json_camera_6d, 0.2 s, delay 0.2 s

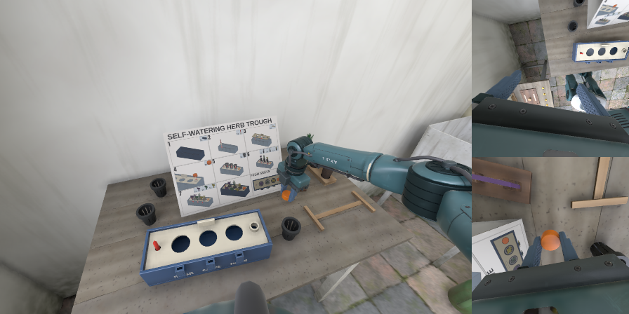R 190 137 683, -1 79 61, 46 55 -70, 35. L -407 -60 227, 0 79 62, 100 4 -5, 110. Base. Head 4 38. Camera 578, 0 -79 -62
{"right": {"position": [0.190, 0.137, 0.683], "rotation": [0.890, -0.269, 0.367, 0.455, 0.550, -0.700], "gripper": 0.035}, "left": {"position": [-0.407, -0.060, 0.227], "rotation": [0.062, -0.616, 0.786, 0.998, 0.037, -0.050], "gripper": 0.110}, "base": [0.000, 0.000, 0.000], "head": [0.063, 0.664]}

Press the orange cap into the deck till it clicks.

{"right": {"position": [0.140, 0.134, 0.607], "rotation": [0.890, -0.268, 0.368, 0.455, 0.548, -0.702], "gripper": 0.001}, "left": {"position": [-0.407, -0.060, 0.227], "rotation": [0.062, -0.616, 0.786, 0.998, 0.037, -0.050], "gripper": 0.110}, "base": [0.000, 0.000, 0.000], "head": [0.063, 0.664]}
